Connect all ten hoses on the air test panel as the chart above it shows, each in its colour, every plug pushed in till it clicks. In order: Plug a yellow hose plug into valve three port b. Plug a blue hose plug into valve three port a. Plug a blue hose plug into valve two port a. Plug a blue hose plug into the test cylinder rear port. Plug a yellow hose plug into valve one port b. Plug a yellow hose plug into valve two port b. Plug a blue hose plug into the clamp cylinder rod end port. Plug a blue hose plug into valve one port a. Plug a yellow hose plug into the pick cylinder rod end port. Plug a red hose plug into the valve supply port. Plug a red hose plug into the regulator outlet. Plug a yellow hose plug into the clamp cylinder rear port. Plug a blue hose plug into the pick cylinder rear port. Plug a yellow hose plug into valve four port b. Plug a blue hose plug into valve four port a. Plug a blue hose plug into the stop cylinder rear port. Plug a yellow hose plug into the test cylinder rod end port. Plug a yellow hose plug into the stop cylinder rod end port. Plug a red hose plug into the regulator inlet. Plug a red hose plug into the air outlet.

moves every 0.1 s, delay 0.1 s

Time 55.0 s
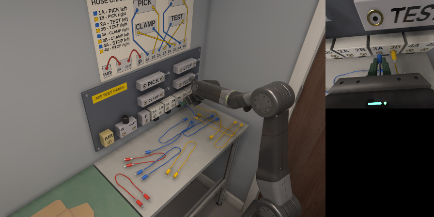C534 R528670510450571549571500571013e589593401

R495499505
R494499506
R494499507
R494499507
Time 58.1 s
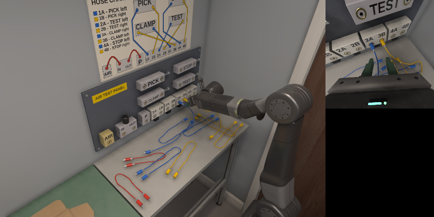C534 R539666501471571564591500541036e594589388

R500519502500517500500
R499520503500518500500
R498522505501520500500
R497526506501522501500
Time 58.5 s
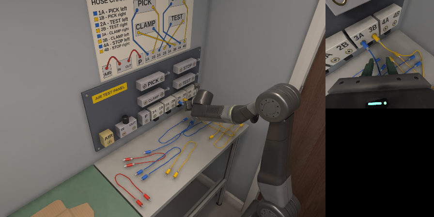C534 R539674502490571570599499515036e589591392

R495529507501522501500
R495527508501519500500
R495520506500511500500
R496511503500505500500
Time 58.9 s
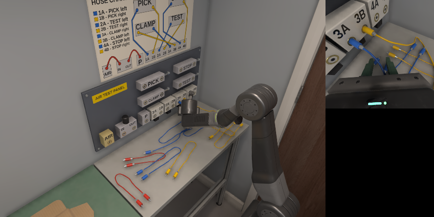C534 R536687506511570570599499485036e577597402

R499504501
hold
hold
hold
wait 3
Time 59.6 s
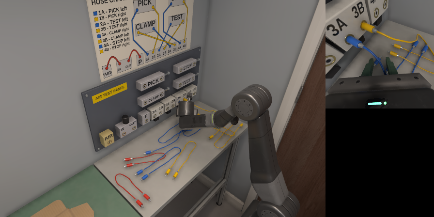C534 R536689507513570570599499483036e575598404

R501500500500502501494
R501502501500506501500
R500506502500511500500
R498510503500513500500
R496514504500510501500
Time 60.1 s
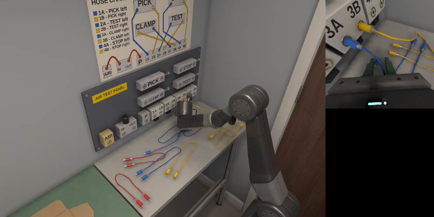C534 R536689507517570569597500477030e572600406

R495515505500506501500
R496512504
R498507502
R500503501500500500500
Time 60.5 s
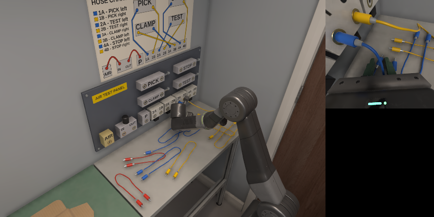C534 R534696509525571566593501464030e566605411

hold
hold
R500500499500500500470
hold
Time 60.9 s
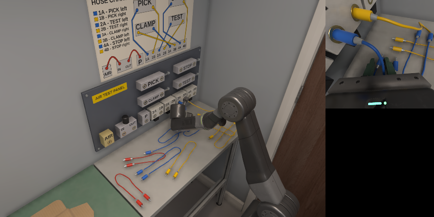C534 R534697510525571566593501464030e566605411

hold
hold
hold
hold
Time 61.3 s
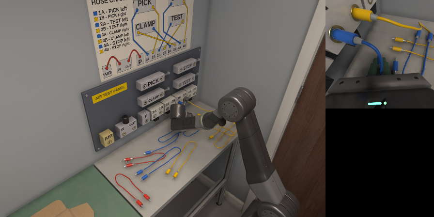C534 R534697510525571566593500464013e566605411

R503494497
R506486494
R511473489
R516466483500499500500
R522468477500496500500
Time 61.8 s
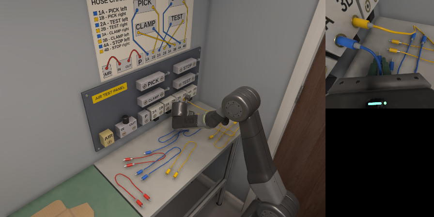C534 R536691507525571566593500464013e569602408

R523475473500490500500
R512480471500483500500
R498481470500476500500
R484482472500471500500
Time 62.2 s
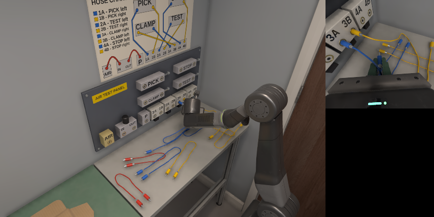C534 R544679496514571569598501479013e584592394

R476482475500468500500
R472484480500469500500
R472486485499471500500
R473489492499475500500
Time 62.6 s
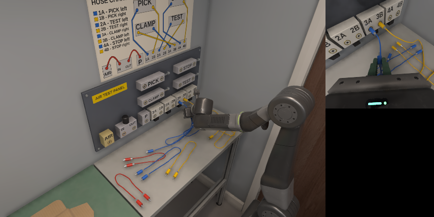C534 R536673486486571570598500519013e594588382

R475493497500478500500
R477496503500481500500
R478498508500483500500
R480501512500484500500
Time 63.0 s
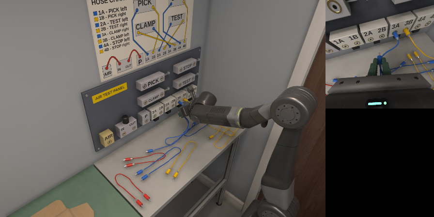C534 R523669484460571558583501556013e594588382

R482502514500487500500
R486502512500492500500
R490502509
R495501505
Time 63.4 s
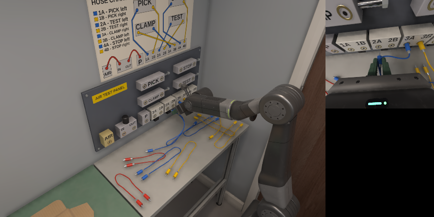C534 R516669489451571550572501569013e589590389

hold
hold
hold
R500499499
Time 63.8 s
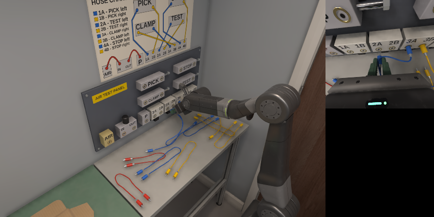C534 R514670491450571550571501570013e588591391

hold
R500499499500499500500
hold
hold
hold
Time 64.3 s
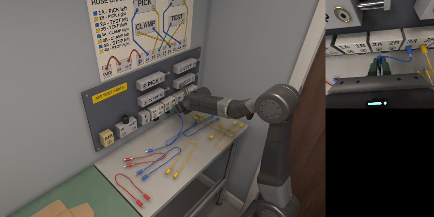C534 R514670491450571549571501571013e588591391

R499499500
R497499501501500500500
R496500503
R496500503
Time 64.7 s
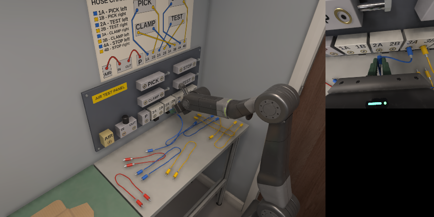C534 R513670492450571550571500571013e588591391

R497499503
R497499503
R496499503
R496499503
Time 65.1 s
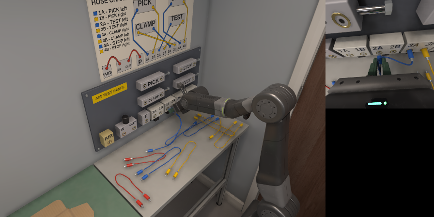C534 R511670494450571550571500571013e586591392

R495499504
R495499504
R495499504
R494499505501500501500
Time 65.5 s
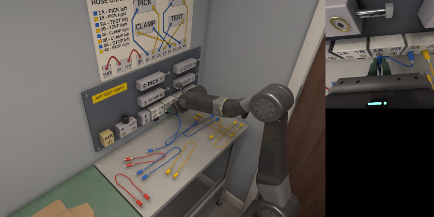C534 R510670495450571550571500571013e585592394

R493499507
R492499507
R500500500500500500500
R500500500501500501500
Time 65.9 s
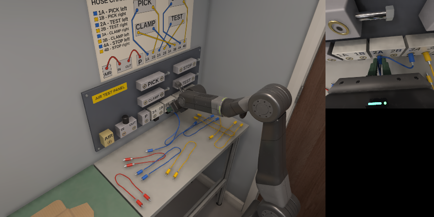C534 R509670496451572549571500571013e584593395

hold
hold
hold
hold
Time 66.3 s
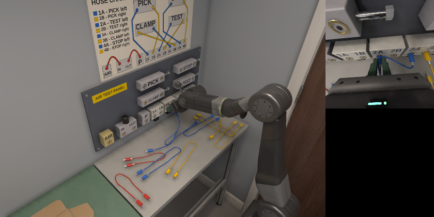C534 R509670496450571550571500571013e584592394

hold
R500499500
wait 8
R501499499500500500514
hold
hold
hold
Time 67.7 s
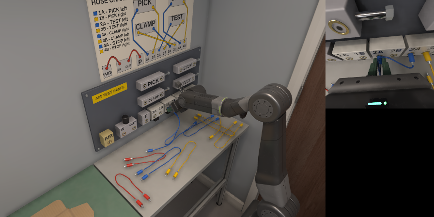C534 R509670496450571549571500571013e584592394

hold
hold
R501497499
R502492497501500501500
